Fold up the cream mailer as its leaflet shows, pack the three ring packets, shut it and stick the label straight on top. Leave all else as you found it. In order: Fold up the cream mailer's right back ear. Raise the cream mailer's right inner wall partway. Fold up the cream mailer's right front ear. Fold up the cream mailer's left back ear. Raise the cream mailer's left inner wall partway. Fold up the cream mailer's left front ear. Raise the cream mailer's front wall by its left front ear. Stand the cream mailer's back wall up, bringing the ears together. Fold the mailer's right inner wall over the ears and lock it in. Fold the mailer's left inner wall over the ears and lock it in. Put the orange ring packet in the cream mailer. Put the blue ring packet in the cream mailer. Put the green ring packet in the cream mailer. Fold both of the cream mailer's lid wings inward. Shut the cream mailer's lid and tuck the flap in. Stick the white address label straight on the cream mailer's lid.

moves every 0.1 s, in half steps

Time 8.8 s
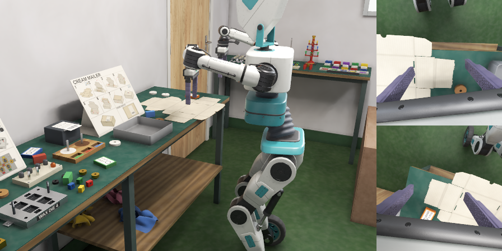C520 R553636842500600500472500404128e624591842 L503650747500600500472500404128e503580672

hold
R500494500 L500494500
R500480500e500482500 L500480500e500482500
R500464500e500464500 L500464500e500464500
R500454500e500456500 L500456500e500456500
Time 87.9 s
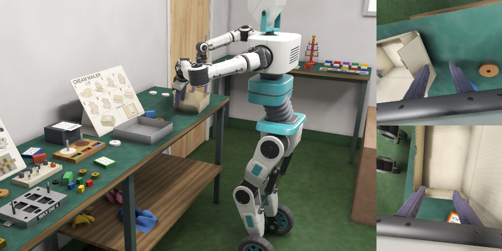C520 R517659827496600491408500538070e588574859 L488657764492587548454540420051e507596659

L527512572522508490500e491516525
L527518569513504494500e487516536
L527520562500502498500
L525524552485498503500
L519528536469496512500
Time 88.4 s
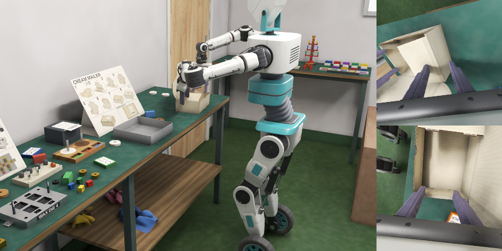C520 R517659827496600491408500538070e588574859 L495660782496584555454547425050e503600671

L510530522456514528500
L497530507445534540500
L488530498441540541500e486468615
L483530491442540534505e495468607
L482532486453534519500
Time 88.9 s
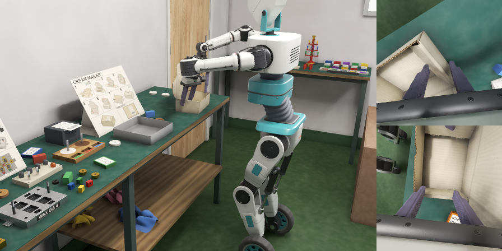C520 R517659827496600491408500538070e588574859 L495667784477596515427493432051e498594701

L481532484468524506509
L481524480479518502500
L479520471485516501500
L477522463487512502500
L472522454485508503500
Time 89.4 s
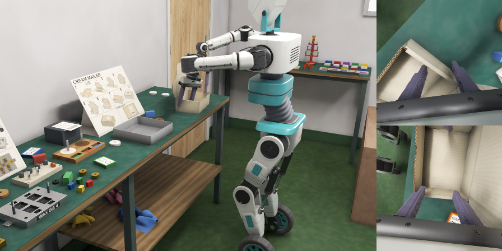C520 R517659827496599490408500538070e588574859 L493669784477597506416483448062e499593705

L477526461485506503500
L481528472487504506500
L481530470487502506500
L481530470
hold
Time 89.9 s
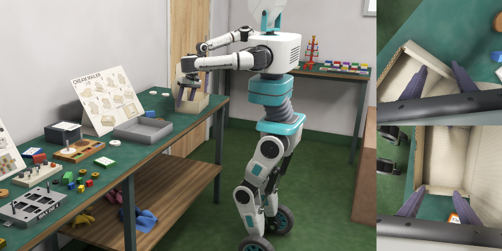C520 R517659827496599489408500539070e587574859 L492670781477597504414482453062e499593705

hold
L491520472491474502493
L501512474498450500481
L505514476505442495500
L500514478507442493460e500510482
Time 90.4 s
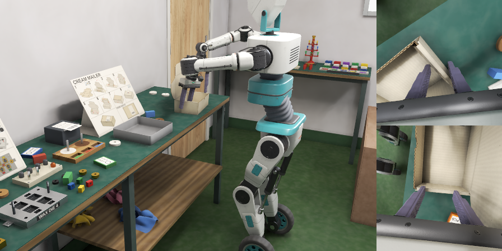C520 R517659827496599490408500539070e588574859 L494670779480598502431487429044e499596704

L503516486512446492464e500510480
L506518489512450492500
L513520496507466495500
R505524505 L514520501500484498500
R503524505 L514520503498494498500
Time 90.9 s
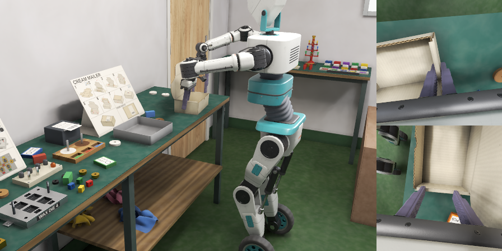C520 R517659827496599490408500539070e588574860 L494671778484599506464499407010e499598700

L515518505
L515518505498502498497
L515520505
L515524505
L515528505
L515528505499504496504
